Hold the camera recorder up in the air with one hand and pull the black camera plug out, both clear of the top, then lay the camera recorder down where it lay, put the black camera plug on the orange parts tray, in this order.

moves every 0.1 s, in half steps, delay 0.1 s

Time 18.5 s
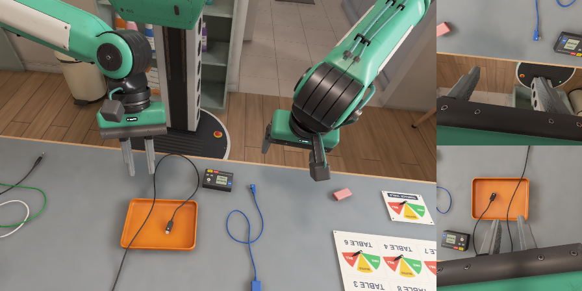C550 R470613323508590458402500481026e381550383 L544613339504596528401500515090e596543397

hold
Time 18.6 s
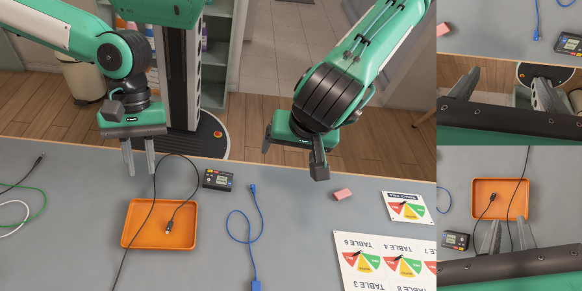C550 R470613323508590458402500481026e381550383 L544613339504596528401500515090e596543397

done
